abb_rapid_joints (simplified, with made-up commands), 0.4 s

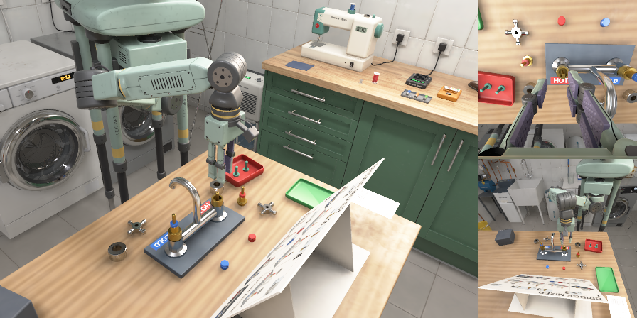R joints 60 114 -72 91 -66 106 20, 708 -80 158, 1 -2 -100, 31 -95 2, 32. Torso joints 600. Base. Camera 1291 -498 681, -65 52 -56, 59 80 6
MoveAbsJ [60.1,113.6,-72.1,91.4,-66.1,105.8,20.5], v10, fine, tool0;
g_MoveTo 32.2;
Set_torso [599.6];
Set_base [0.0,0.0,0.0];

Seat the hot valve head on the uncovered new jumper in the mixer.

MoveAbsJ [56.9,111.4,-75.0,101.9,-66.3,99.3,31.9], v300, fine, tool0;
Set_base [-0.1,-0.1,0.0];
